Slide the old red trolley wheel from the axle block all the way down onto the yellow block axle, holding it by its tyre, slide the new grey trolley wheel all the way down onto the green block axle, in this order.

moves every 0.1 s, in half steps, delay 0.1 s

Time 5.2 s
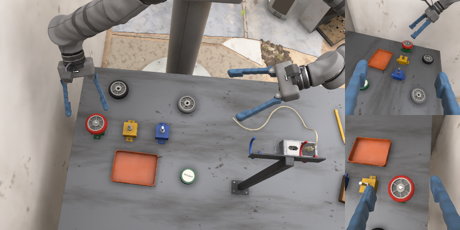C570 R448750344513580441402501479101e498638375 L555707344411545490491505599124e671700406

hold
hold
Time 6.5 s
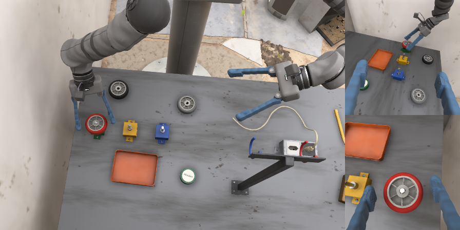C570 R451769339514580441403500477101e495653369 L555707344411545490491505599124e671700406

hold
hold
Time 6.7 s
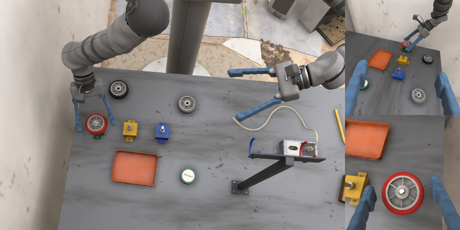C570 R451770339513580441403500478101e495654368 L555707344411545490491505599124e671700406

R500502500500500500460
R500500500500500500460
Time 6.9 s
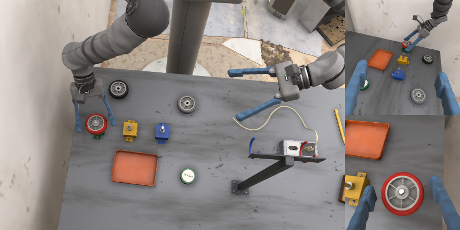C570 R451771339513580441403500478101e495654368 L555707344411545490491505599124e671700406

R500500500500500500460
R500500500500500500460
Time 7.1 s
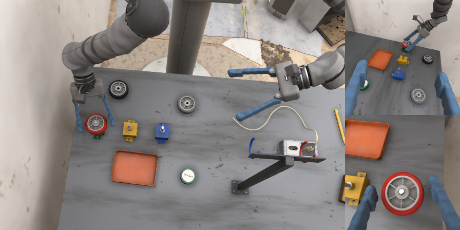C570 R451771339514580441403500477073e495654368 L555707344411545490491505599124e671700406

R500500500500502500460
R500500500500500500490
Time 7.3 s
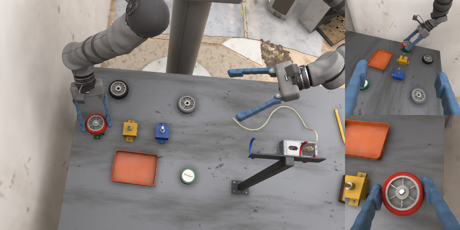C570 R451771339513580441402500478072e495654368 L555707344411545490491505599124e671700406

R500500500500500500490
R500500500500500500490
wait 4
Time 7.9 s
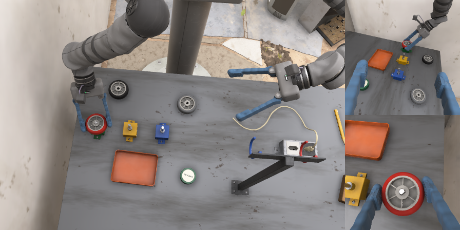C570 R451771339513580441402500478072e495654368 L555707344411545490491505599124e671700406

R500492500
R500482500
R500464500
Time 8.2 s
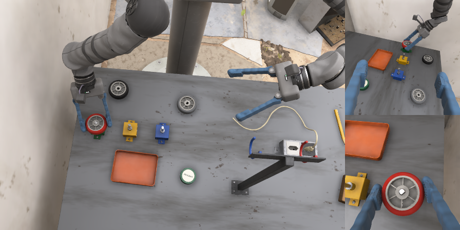C570 R451770339513580441402500478072e495653369 L555707344411545490491505599124e671700406

R500450500500498500500
R503442501500492500500e514460517
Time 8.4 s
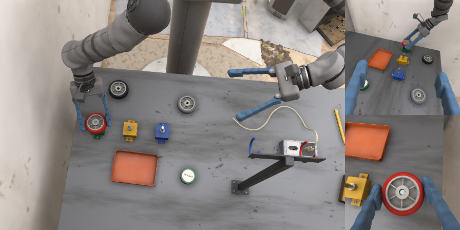C570 R451766339513580441402500478072e496650370 L555707344411545490491505599124e671700406

R506446501502482499500e507464514
R510456500502470499500e493474507
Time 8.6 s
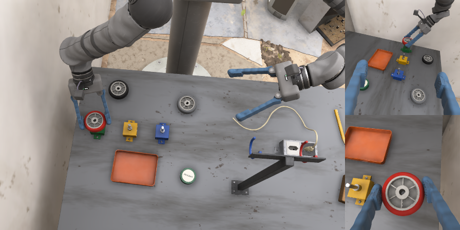C570 R451762339515580442403500475072e497647371 L555707344411545490491505599124e671700406

R512466499500460500500
R514476500500454500500
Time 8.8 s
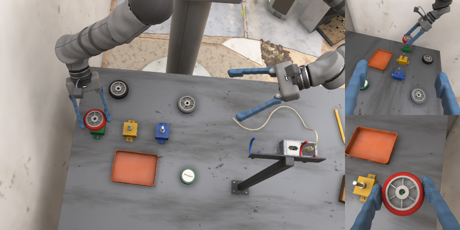C570 R452759339521580444406500465072e496646372 L555707344411545490491505599124e671700406

R518482502500450500500
R523488501500448500500
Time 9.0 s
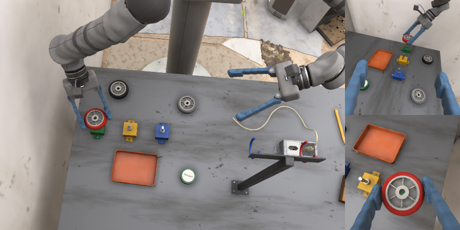C570 R454757339528580447412500453072e494645371 L555707344411545490491505599124e671700406

R524490503500448500500
R526494502500448500500
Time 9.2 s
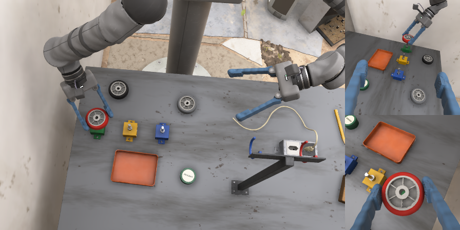C570 R455756339535580452420500441072e492646371 L555707344411545490491505599124e671700406

R528494502500450500500
R532498500501450497500
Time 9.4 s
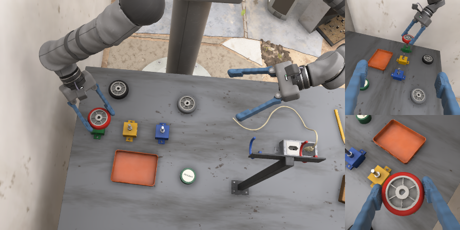C570 R458756339542580457429500430072e491646370 L555707344411545490491505599124e671700406

R533498502501450497500
R533500502502448499500
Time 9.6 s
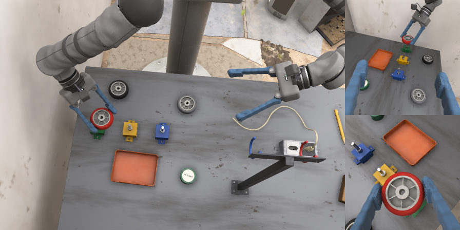C570 R460756339548580464439500421072e491647370 L555707344411545490491505599124e671700406

R534502503500448500500
R534502503500448500500
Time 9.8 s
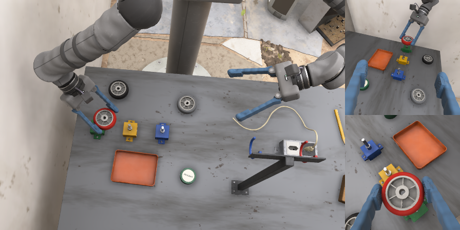C570 R463756339553580471451500413072e491649369 L555707344411545490491505599124e671700406

R536500502500450500500
R533500502500450500500
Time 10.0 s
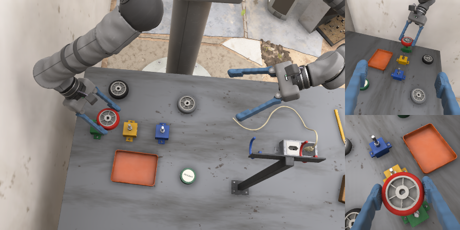C570 R466756339556580479464500407072e491650369 L555707344411545490491505599124e671700406

R533500502500450500500
R533502502499450498500
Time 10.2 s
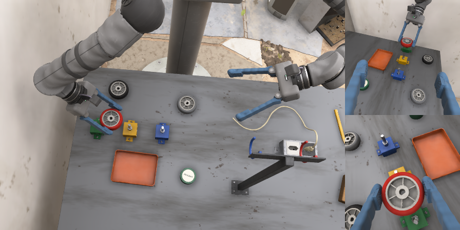C570 R468756340558580487478500403072e492651369 L555707344411545490491505599124e671700406

R531502503499448498500
R531502503500450500500
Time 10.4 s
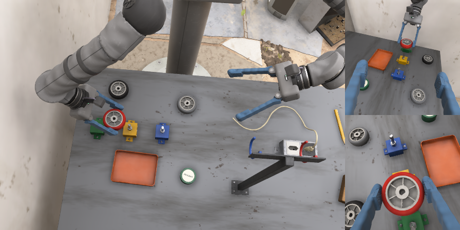C570 R471756340560580495492500400072e493653368 L555707344411545490491505599124e671700406

R531500503500448500500
R531500503500450500500
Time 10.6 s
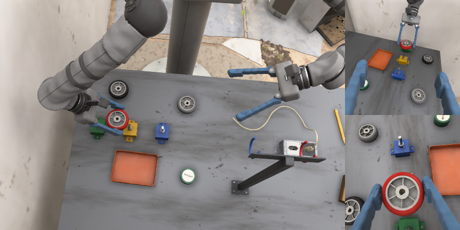C570 R473756340560580504506500400072e494655368 L555707344411545490491505599124e671700406

R531500503500450500500
R529504504500450500500
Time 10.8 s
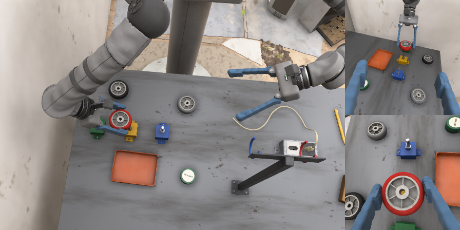C570 R476756340559580512520500402072e496656368 L555707344411545490491505599124e671700406

R526506502500450500500
R521510503500450500500
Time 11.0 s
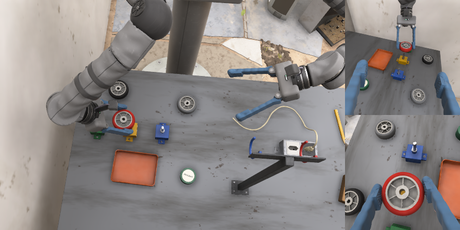C570 R478757341556580520534500406072e498658368 L555707344411545490491505599124e671700406

R518514502500452500500
R516522501500462500500
